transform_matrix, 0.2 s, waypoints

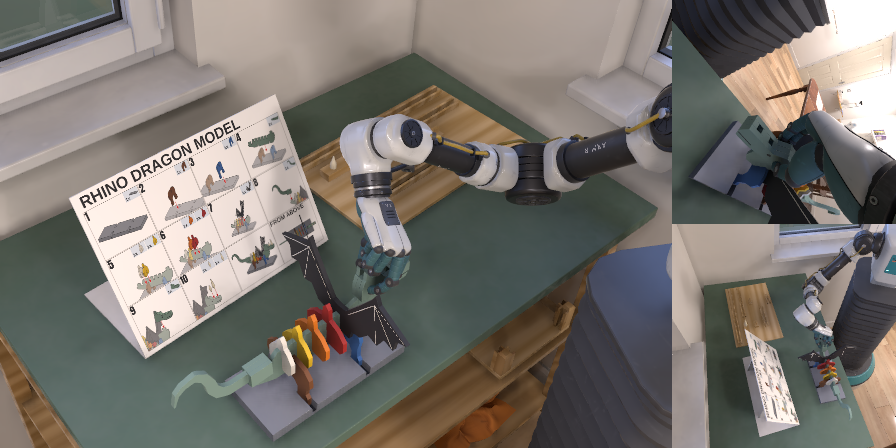R 444 -248 150, 39 23 -89, -47 88 2, 19, tips 15 27 124, 24 61 126, 7 61 125, -10 43 56, -22 42 51. Base. Camera 713 619 1152, -17 -70 -70, -98 20 3
matrix: -0.789 -0.472 0.393 0.444 -0.412 0.881 0.230 -0.248 -0.455 0.020 -0.890 0.150; gripper: 0.019; thumb: 0.015 0.027 0.124; index: 0.024 0.061 0.126; middle: 0.007 0.061 0.125; ring: -0.010 0.043 0.056; little: -0.022 0.042 0.051
base: 0.000 0.000 0.000

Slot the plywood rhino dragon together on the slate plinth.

matrix: -0.790 -0.472 0.392 0.444 -0.412 0.882 0.230 -0.248 -0.454 0.020 -0.891 0.150; gripper: 0.018; thumb: 0.014 0.026 0.124; middle: 0.007 0.062 0.125; little: -0.021 0.041 0.052
